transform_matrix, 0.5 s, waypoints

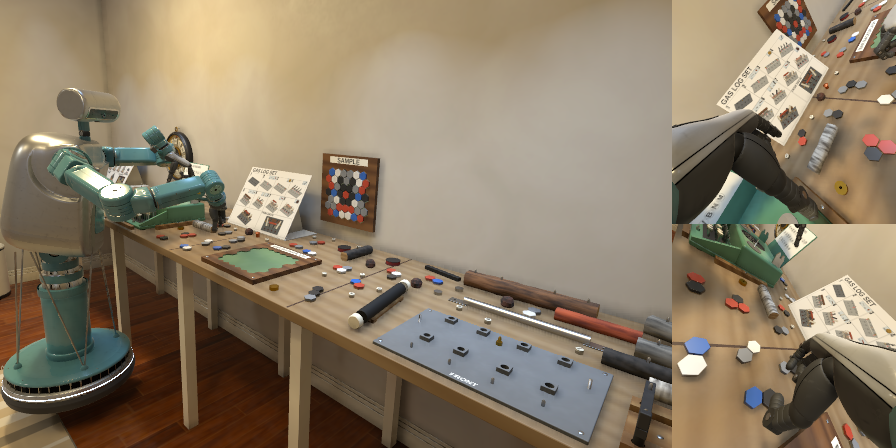R 579 -345 75, 2 4 -100, 38 92 5, 26, tips 16 19 107, 17 75 108, 6 44 74. L 473 0 204, 0 0 -100, -100 0 0, 72, tips 15 12 123, 16 -106 124, 6 -44 75. Base. Camera 414 -1819 446, 39 89 -22, 92 -39 5
right matrix: -0.924 0.383 0.021 0.579 0.383 0.923 0.043 -0.345 -0.003 0.048 -0.999 0.075; gripper: 0.026; thumb: 0.016 0.019 0.107; index: 0.017 0.075 0.108; middle: 0.006 0.044 0.074
left matrix: 0.000 -1.000 -0.002 0.473 -1.000 0.000 -0.001 0.000 0.001 0.002 -1.000 0.204; gripper: 0.072; thumb: 0.015 0.012 0.123; index: 0.016 -0.106 0.124; middle: 0.006 -0.044 0.075
base: 0.000 0.000 0.000

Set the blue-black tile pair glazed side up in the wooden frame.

right matrix: -0.937 0.348 0.010 0.579 0.349 0.937 0.037 -0.351 0.003 0.038 -0.999 -0.007; thumb: 0.016 0.018 0.107
left middle: 0.006 -0.043 0.075
